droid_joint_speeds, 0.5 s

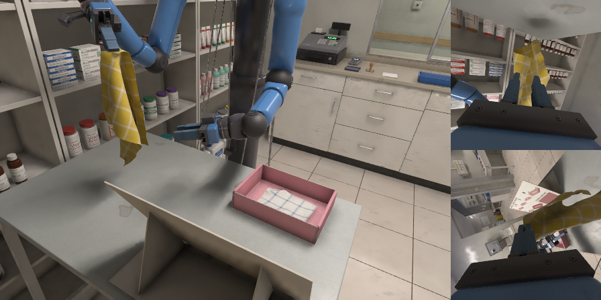R joints 5 19 122 53 -102 -126, 549 -83 1277, 40 75 -53, -25 -47 -85, 2. L joints 9 -7 96 78 -76 -88, 467 62 1041, 37 -90 -22, 92 39 -1, 27. Torso joints 836. Base. Camera 1089 553 1439, -76 -41 -50, -50 87 4

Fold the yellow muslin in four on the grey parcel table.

[0.04, 0.18, -0.31, 0.30, -0.19, -0.29, 1.00, -0.05, 0.15, -0.33, 0.28, -0.01, -0.26, 0.68, 0.000, 0.000, 0.000, 0.000]
